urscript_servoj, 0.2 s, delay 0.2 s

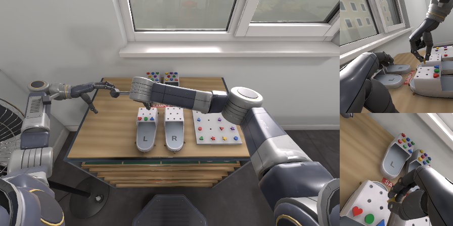R joints -3 77 -83 76 38 -86 78, 533 100 134, 1 0 -100, 100 0 1, 4, tips 15 36 125, 24 55 126, 6 55 125, -10 41 62, -21 40 56. L joints 49 58 -38 43 105 -99 -65, 543 298 156, -8 -65 -76, -52 68 -53, 96, tips 15 23 117, 21 -116 118, 4 -117 119, -12 -117 115, -28 -114 95. Torso joints 541. Base. Head 0 52. Camera 109 2 621, 61 0 -79, 0 -100 0
servoj([-0.0577, 1.3364, -1.4424, 1.3349, 0.6637, -1.4995, 1.3654]) # right
rq_move(245) # right
set_thumb([0.015, 0.036, 0.125]) # right
set_index([0.024, 0.055, 0.126]) # right
set_middle([0.006, 0.055, 0.125]) # right
set_ring([-0.010, 0.041, 0.062]) # right
set_little([-0.021, 0.040, 0.056]) # right
servoj([0.8487, 1.0077, -0.6661, 0.7483, 1.8343, -1.7323, -1.1406]) # left
rq_move(0) # left
set_thumb([0.015, 0.023, 0.117]) # left
set_index([0.021, -0.116, 0.118]) # left
set_middle([0.004, -0.117, 0.119]) # left
set_ring([-0.012, -0.117, 0.115]) # left
set_little([-0.028, -0.114, 0.095]) # left
set_torso([0.541])
set_base([0.000, 0.000, 0.0000])
set_head([-0.0025, 0.9065])

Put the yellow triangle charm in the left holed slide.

servoj([-0.1690, 1.3244, -1.4445, 1.2358, 0.6431, -1.4851, 1.4003]) # right
rq_move(255) # right
set_thumb([0.016, 0.042, 0.124]) # right
set_index([0.023, 0.051, 0.125]) # right
set_middle([0.006, 0.053, 0.124]) # right
set_ring([-0.010, 0.040, 0.063]) # right
servoj([0.8479, 1.0065, -0.6665, 0.7475, 1.8338, -1.7311, -1.1423]) # left
rq_move(1) # left
set_index([0.021, -0.117, 0.117]) # left
set_torso([0.542])
set_base([0.000, 0.000, -0.0001])
